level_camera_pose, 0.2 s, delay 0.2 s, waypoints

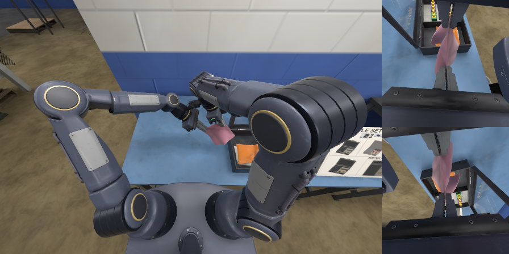R 144 466 352, 48 88 -7, 18 -2 98, 3. L 69 527 366, 72 69 -12, -18 2 -98, 2. Base. Head 0 54. Camera 743, 0 81 58, 100 0 0
R536616338548588493518498598003 L517632341572569488482502402002 B500500500 E500500

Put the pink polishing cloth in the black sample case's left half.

R537615339564577499502500600000 L522634339585553499498500400000 B499501500 E499500
